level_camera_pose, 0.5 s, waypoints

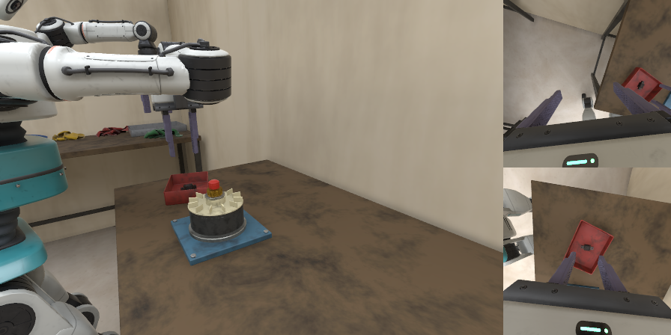R -205 160 730, 0 100 0, 88 0 47, 56. L -351 53 968, 0 100 0, 78 0 -63, 128. Base. Camera 292, -1 29 96, 100 5 0
R449540432500600500588500547056 L412513492500600500578500437128 B500500500

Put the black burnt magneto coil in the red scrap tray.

done
